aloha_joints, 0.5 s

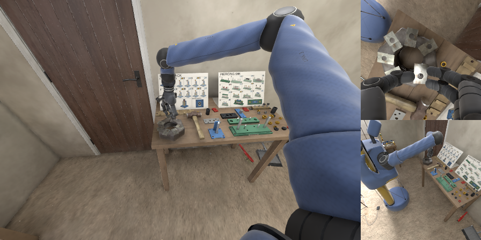R joints 116 27 -116 100 -72 19 143, 789 -115 908, 2 1 -100, 95 31 2, 23, tips 0 -24 159, 15 21 160, -15 21 161. Torso joints 555. Base. Head -14 38. Camera 140 -26 1383, 76 -19 -62, -24 -97 0
[2.024, 0.477, -2.026, 1.750, -1.251, 0.335, 2.500, 0.15, 0.000, -0.024, 0.159, 0.015, 0.021, 0.160, -0.015, 0.021, 0.161, 0.555, 0.000, 0.000, 0.000, -0.243, 0.663]

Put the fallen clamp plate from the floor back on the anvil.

[2.024, 0.474, -2.027, 1.747, -1.252, 0.335, 2.500, 0.06, 0.000, -0.021, 0.157, 0.015, 0.019, 0.159, -0.015, 0.018, 0.159, 0.555, 0.001, 0.000, -0.076, -0.243, 0.664]
